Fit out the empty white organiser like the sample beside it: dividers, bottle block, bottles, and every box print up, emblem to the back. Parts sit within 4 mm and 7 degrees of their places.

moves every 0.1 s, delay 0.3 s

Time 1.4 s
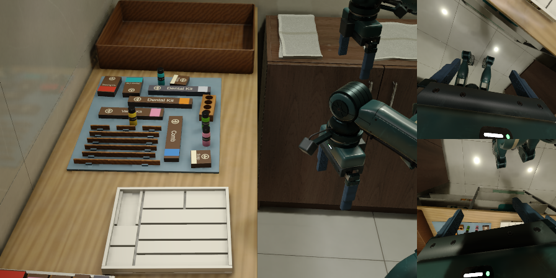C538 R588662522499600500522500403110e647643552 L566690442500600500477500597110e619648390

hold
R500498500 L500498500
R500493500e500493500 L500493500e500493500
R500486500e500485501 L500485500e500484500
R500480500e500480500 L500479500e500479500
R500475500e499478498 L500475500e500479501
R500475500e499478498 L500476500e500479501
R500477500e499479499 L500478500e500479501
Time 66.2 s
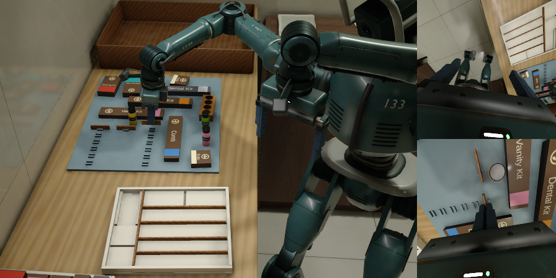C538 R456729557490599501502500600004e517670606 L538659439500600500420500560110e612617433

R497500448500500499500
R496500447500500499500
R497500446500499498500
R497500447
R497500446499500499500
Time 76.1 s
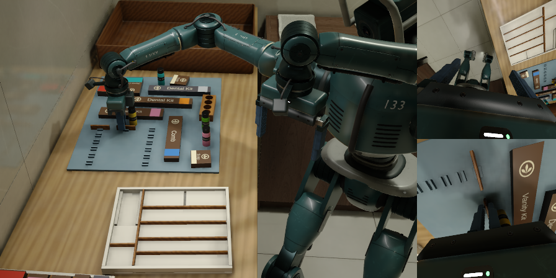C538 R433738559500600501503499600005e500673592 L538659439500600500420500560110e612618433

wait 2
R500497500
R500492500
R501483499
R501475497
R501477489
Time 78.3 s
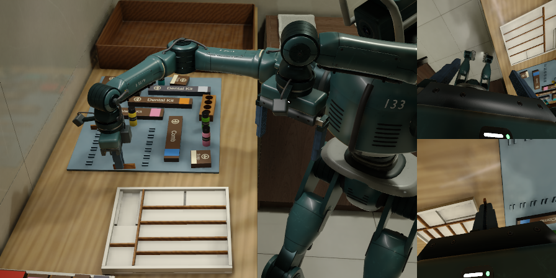C538 R441726494507600501500499600004e480677553 L538659439500600500420500560110e612617433

R506501453
R506502459500500499500
R504507471
R502513483
R501513493
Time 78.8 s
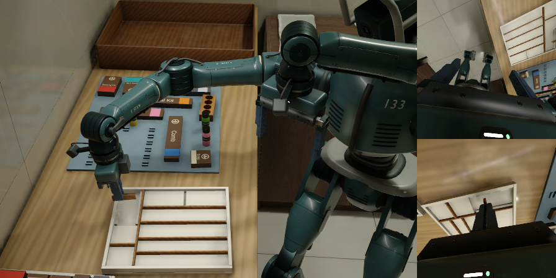C538 R445726466509600501499499600004e480678528 L538659439500600500420500560110e612617433

R500509498
R500504500
hold
hold
hold
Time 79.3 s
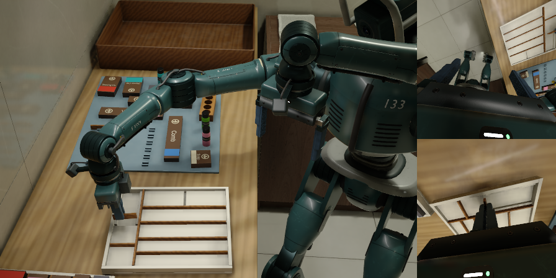C538 R446731460510600501499499600004e481680523 L538659439500600500420500560110e612617433

hold
R500502500
R500504500
R500505500
R499505500
R499504500
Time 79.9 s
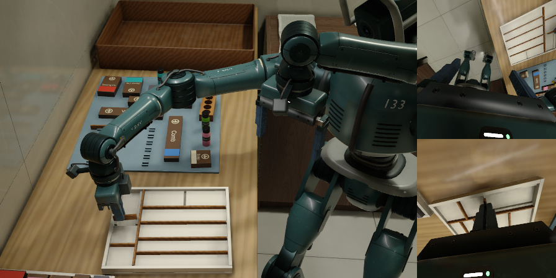C538 R446732460510600501499499600004e481680523 L538659439500600500420500560110e612617433

R499504500
R499505500500500502500
R500506500500500503500
R501507501500500505500
R501506501500500506500
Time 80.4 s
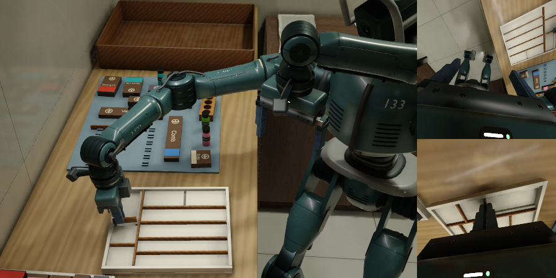C538 R445735460508600501499499600004e481681523 L538659439500600500420500560110e612617433

R501504500499500505500
R501503500500500504500
R501502500500500503500
R500501500
hold
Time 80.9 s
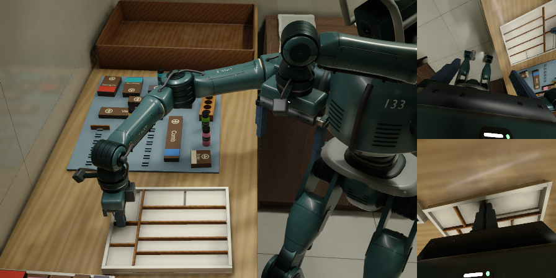C538 R446738460499600500499500600004e480682527 L538659439500600500420500560110e612617433

hold
R500500500500500500512
hold
hold
hold
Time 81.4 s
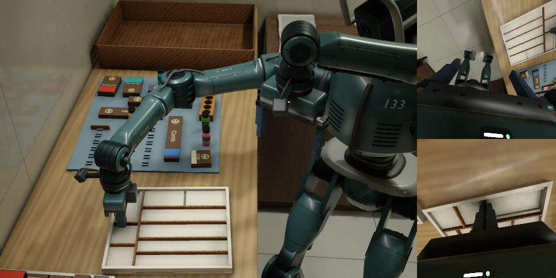C538 R446738460498600500499500600007e480682528 L538659439500600500420500560110e612617433

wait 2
R500497500
R500493500
R499484500
R499478502500500500503
R497479509
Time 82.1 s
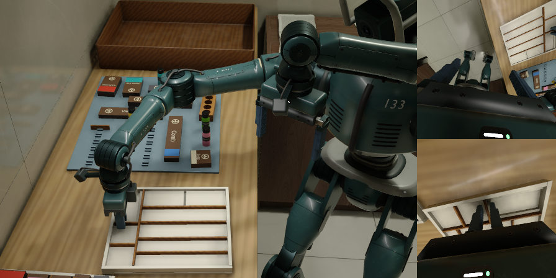C538 R446736460498600500499500600016e480682528 L538659439500600500420500560110e612617433

R495483517
R491491529
R488497538
R486500545
R485500547
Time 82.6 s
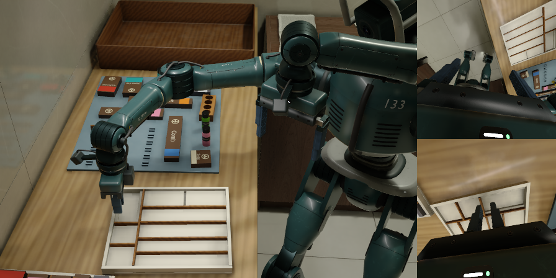C538 R444727467498600500499500600019e479678534 L538659439500600500420500560110e612617433

R485500548501501499500
R485500548
R485500548
R485500548
R485500548500501500500
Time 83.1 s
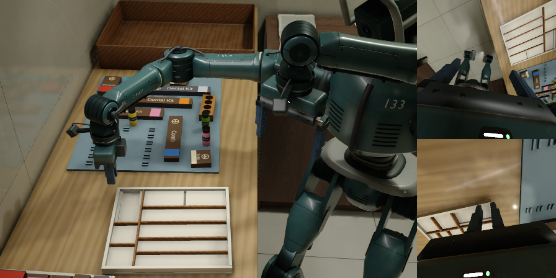C538 R436727494499600501500499600019e480678554 L538659439500600500420500560110e612617433

R485500548
R485500548
R485500548
R484500548
R484500548501501500500
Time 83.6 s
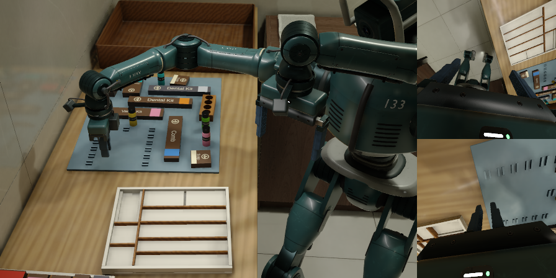C538 R427727521499600501501499600019e485677569 L538659439500600500420500560110e612617433

R485500548
R486500547
R487500542
R489501535500501500500
R492503524
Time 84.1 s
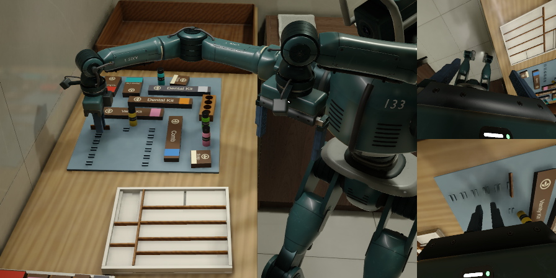C538 R419727548500600501501499600019e488676577 L538659439500600500420500560110e612617433

R495505514
R498507506
R499507502
hold
R500501499
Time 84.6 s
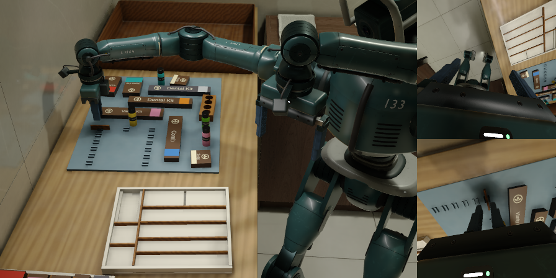C538 R416729560500600501502499600019e489676577 L538659439500600500420500560110e612617433

hold
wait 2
R500501500
R500504500
R501509500
R501513500
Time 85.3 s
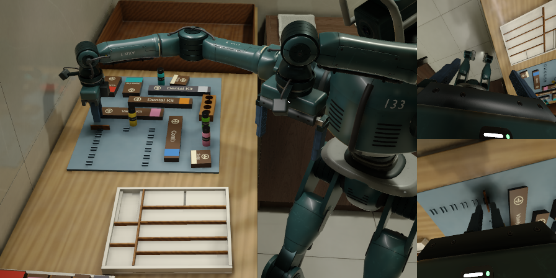C538 R415730560500600502502498600019e489676577 L538659439500600500420500560110e612617433

R501514500
R500514500
R500510499
R500505499
R500502500
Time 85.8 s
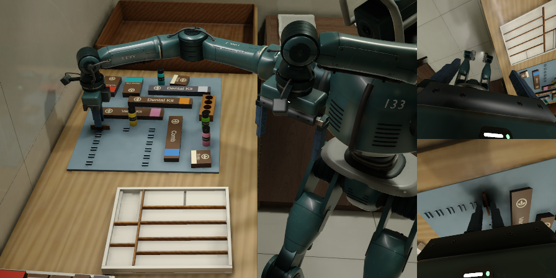C538 R416736560500600502502498600019e489677577 L538659439500600500420500560110e612617433

hold
hold
R500500500500500500481
hold
hold
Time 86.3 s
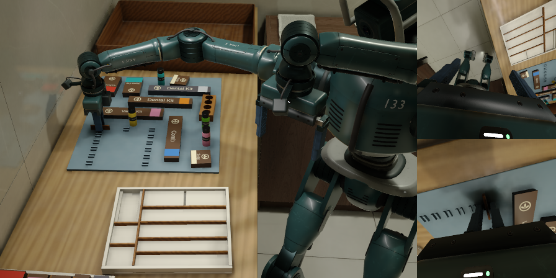C538 R416738559500600502502498600019e489677577 L538659439500600500420500560110e612617433

hold
hold
hold
hold
hold
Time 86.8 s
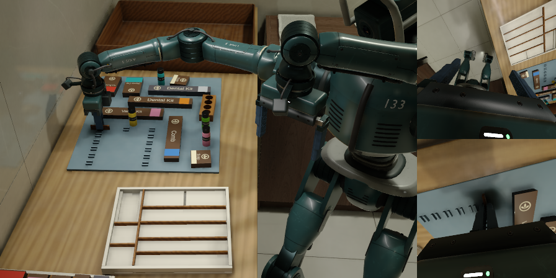C538 R416738560500600502502498600004e489677577 L538659439500600500420500560110e612617433

R500496500
R500491499
R502481497500498500500
R506474494500496500500
R513476487500492499500
R519483480500488499500
R523491474500485499500
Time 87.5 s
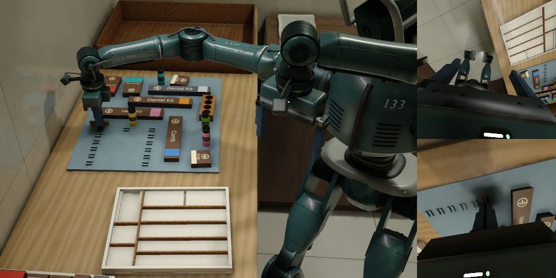C538 R417731558499600501499499600004e489676578 L538659439500600500420500560110e612617433

R526497471500483498500
R528500469500481498500
R529500468500481498500
R529500469500481498500
R528500468500481498500
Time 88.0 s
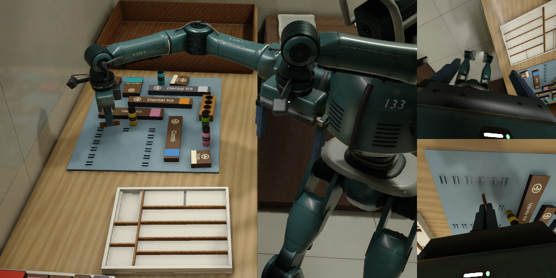C538 R430726543501600502470498595004e492674583 L538659439500600500420500560110e612617433

R528500469500482498500
R528501469501482498500
R528500469501481498500
R528500468500481498500
R528500469500482499500
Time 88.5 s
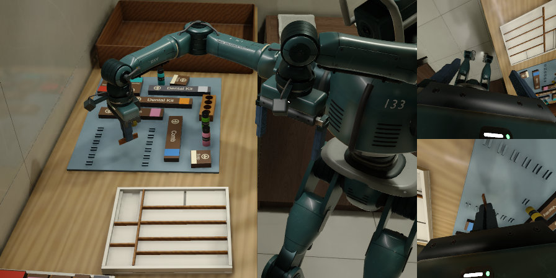C538 R446726526503600504438499579004e492675582 L538659439500600500420500560110e612617433

R528500469501481499500e492500485 Le501500500
R528500469501481499500
R527499469501482499500
R527501469501482499500
R527500469501481499500
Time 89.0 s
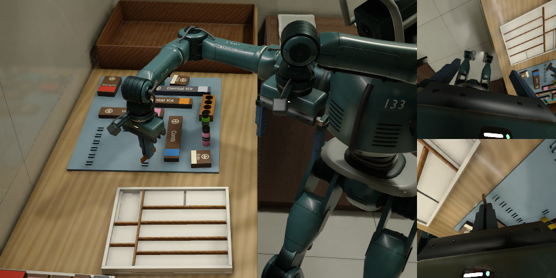C538 R461726508503600507414499551004e487676574 L538659439500600500420500560110e612617433

R527500469501481499500
R527500469501482499500
R525501472501484499500
R523502475500485500500
R516507482500489500500
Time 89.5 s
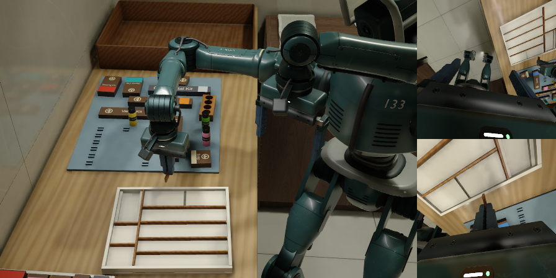C538 R476726491501599510401500517004e482677560 L538659439500600500420500560110e612617433

R510513489500493500500
R504513494
R501509498
R500504500
hold
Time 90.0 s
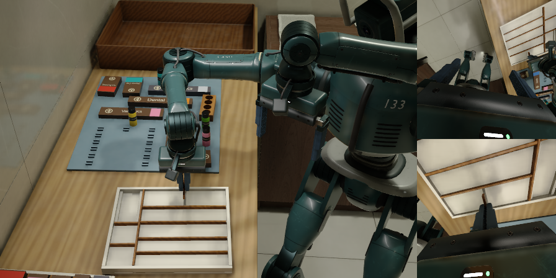C538 R484730482499599511400499499004e480680551 L538659439500600500420500560110e612617433

hold
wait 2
R500503500
R499505500
R499506500501500501500
R500505500
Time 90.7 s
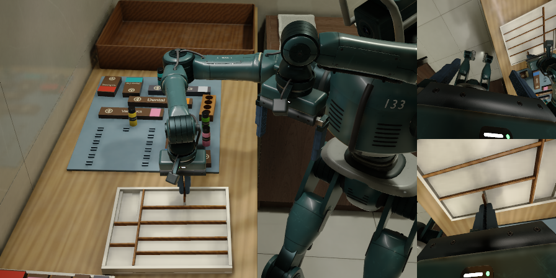C538 R484732482499599511400499499004e480680551 L538659439500600500420500560110e612617433

R500504499
R500503498e499496500
R500505499498500500500e500497502 Le500500500
R500506500497500500500
R500507501495500499500
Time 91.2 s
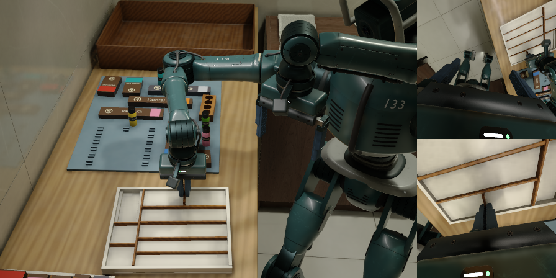C538 R484735481498599511400498499004e480680550 L538659439500600500420500560110e612618433

R500507501494500499500
R500505501494500500500
R500504501495500500500
hold
hold
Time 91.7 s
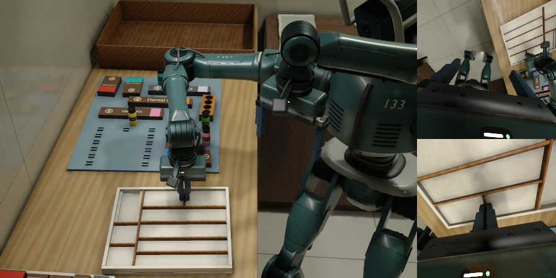C538 R484738482499600502400499499004e481681555 L538659439500600500420500560110e612617433

hold
R500500500500500500512
hold
hold
hold
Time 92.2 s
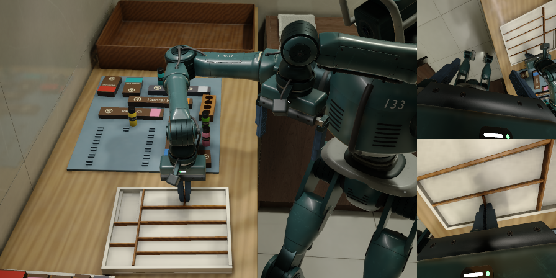C538 R484738482499600500400499499009e481681557 L538659439500600500420500560110e612617433

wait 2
R500498500
R500494500
R500485500
R500477502
R499470508
R497467517501500500540
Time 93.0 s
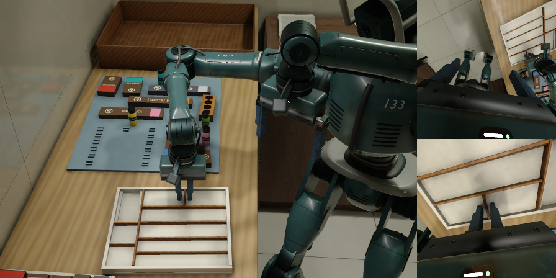C538 R484736482499600500400499499016e481680557 L538659439500600500420500560110e612617433

R494471528503500500540
R493477538504501500538
R493486546504502500500
R493494550504502500500
R494499550505501500500
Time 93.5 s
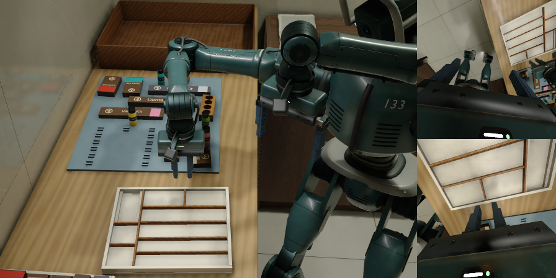C538 R482720491499600503400499499033e484676567 L538659439500600500420500560110e612617433

R496500551505501500500
R499500550504502500500
R501500550505502499500
R504500550505501499500e530499532
R507500548504501500500
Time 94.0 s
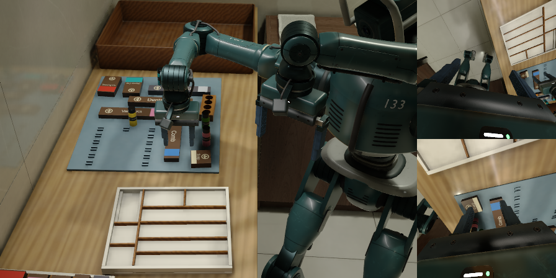C538 R479718519499599510400499502058e497673589 L538659439500600500420500560110e612617433

R510500548504502500500e538490529
R513500548505502499500e542477527
R516499547505502499500e547468524
R518499547505501500500e550466518
R519500546504501500500e551475514
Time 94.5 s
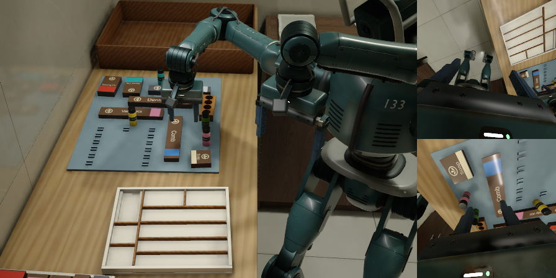C538 R483718547501598518400500506058e517668606 L538659439500600500420500560110e612617433

R520501545504502500500e550485511
R519507539504502499500e543494509
R516513532503501499500
R511517522
R506518513501501500500
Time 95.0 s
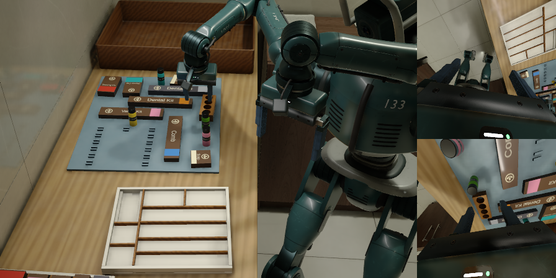C538 R494718572502596527400500509058e545657614 L538659439500600500420500560110e612617433

R503514505
R501507501501500500500
R500503500
hold
hold
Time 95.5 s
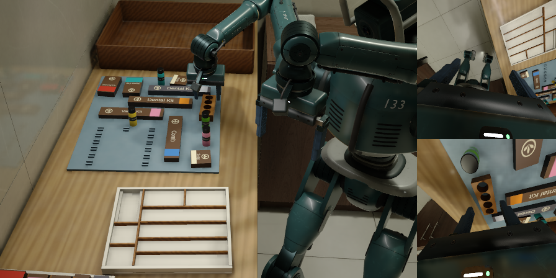C538 R499727581503596529400500510058e551656614 L538659439500600500420500560110e612617433

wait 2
R500501500
R500504500
R500508501
R500512501500499500500
R499514500
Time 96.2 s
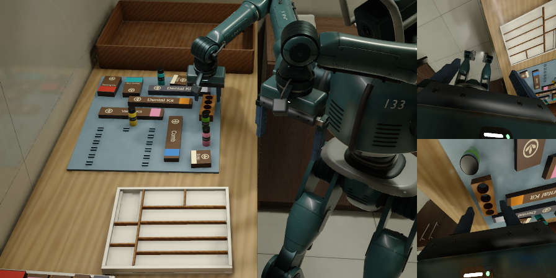C538 R499728581503596529400500509058e551657614 L538659439500600500420500560110e612617433

R499514500e495507501
R500510500e499505502
R501505500
R500502500
hold
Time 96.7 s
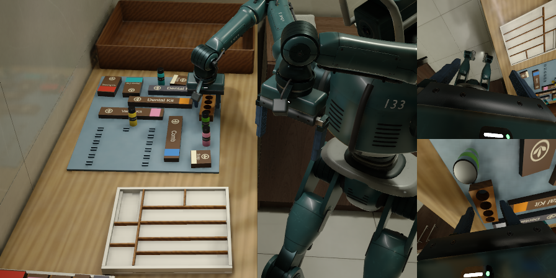C538 R498735581503596529400500509058e549658614 L538659439500600500420500560110e612617433

hold
R500500500500500500480
hold
hold
hold
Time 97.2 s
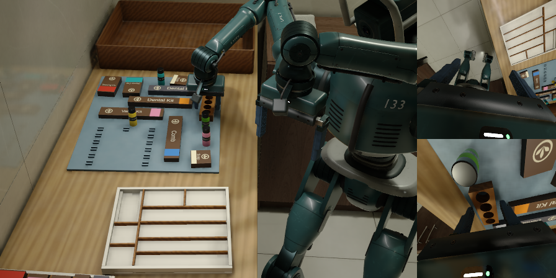C538 R498735581503596529400500508053e548658614 L538659439500600500420500560110e612617433

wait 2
R499497500500500500490
R499493501
R499484501
R500474500
R500467500e508496499
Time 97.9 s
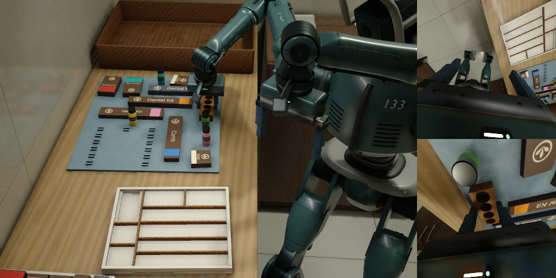C538 R498734581503596529400500508043e549658614 L538659439500600500420500560110e612617433

R500463500e509496500
R500462500e506493498
R501463500e504493498
R500466500e502494498
R500471500
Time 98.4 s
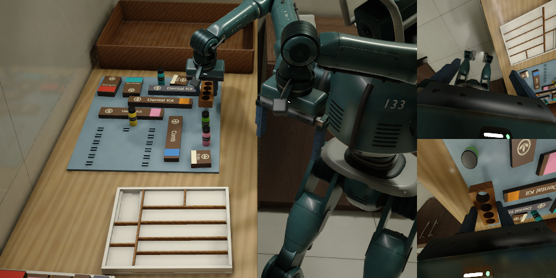C538 R498718581502596529400500508043e554655614 L538659439500600500420500560110e612617433

R500481500
R500491500
hold
hold
hold
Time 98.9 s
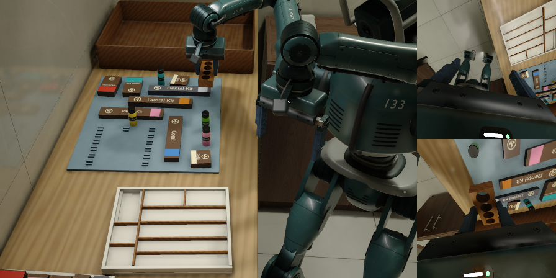C538 R498703581503596529400500509043e555652613 L538659439500600500420500560110e612617433

R499500500
R498500499
R495501498
R491503496e487506501
R487504493499500500500e482508501
R483505491498500500500e478507499
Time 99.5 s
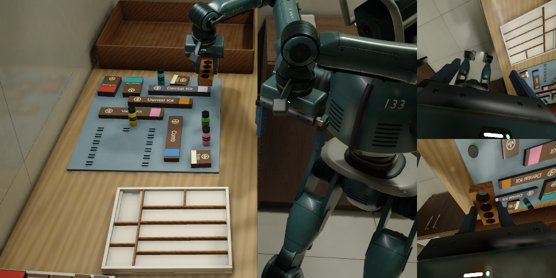C538 R497703581503596529400500509043e553652613 L538659439500600500420500560110e612617433

R480506488498500500500e474507498
R477507485498500500500e469511497
R474507482498500501500e466513495
R472508479497499501500e464514492
R471508476497499500500e461517489
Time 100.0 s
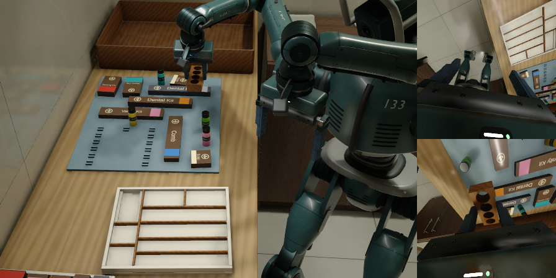C538 R487706575503596527400501509043e540657613 L538659439500600500420500560110e612617433

R470509471497500500500e459516485
R468509467497499501500e459518482
R468508463497499501500e458518477
R469507459497499501500e459517473
R470507453496499501500e459516468
